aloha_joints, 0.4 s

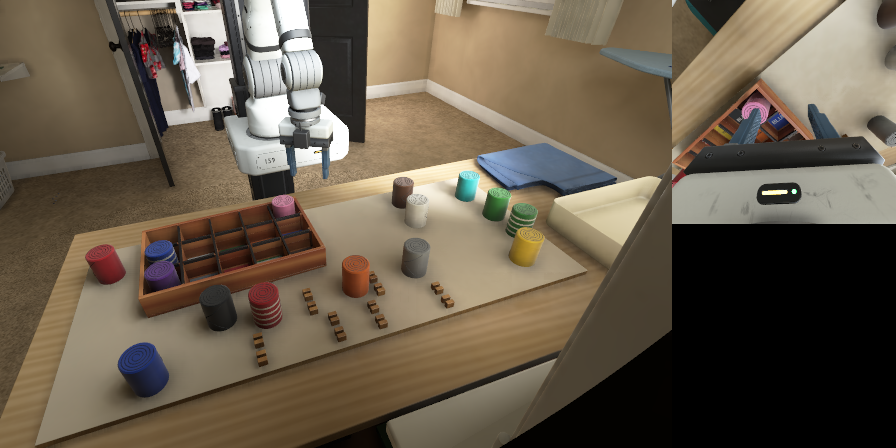R joints -2 11 140 0 28 36, 386 12 157, 0 0 -100, 56 83 0, 68. Torso joints 483. Base. Camera 1115 -190 559, -76 27 -59, 36 93 -2
[-0.037, 0.199, 2.445, 0.001, 0.497, 0.629, 0.62, 0.483, 0.000, 0.000, 0.000]

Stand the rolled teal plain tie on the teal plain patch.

[-0.332, 0.248, 2.350, 0.013, 0.544, 0.914, 0.62, 0.483, 0.000, 0.000, 0.000]
